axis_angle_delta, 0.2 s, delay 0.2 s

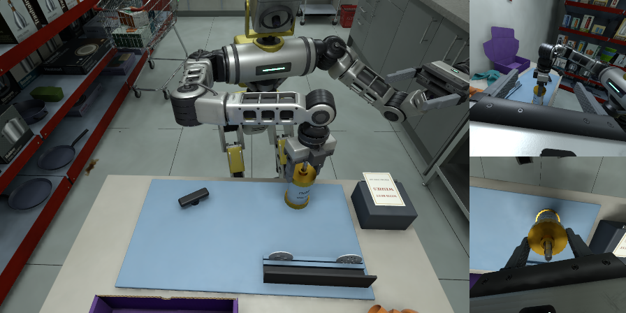R 456 -17 126, 0 0 -100, -10 99 0, 69. L 436 207 331, 6 -100 -7, -100 -6 -3, 110. Base. Camera 873 -277 660, -69 13 -71, 20 98 -2

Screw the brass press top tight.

right position: 0.0 0.0 -0.9; rotation: 0.00 0.00 -1.00 35.4; gripper: 5.9
base: 0.0 0.0 0.0
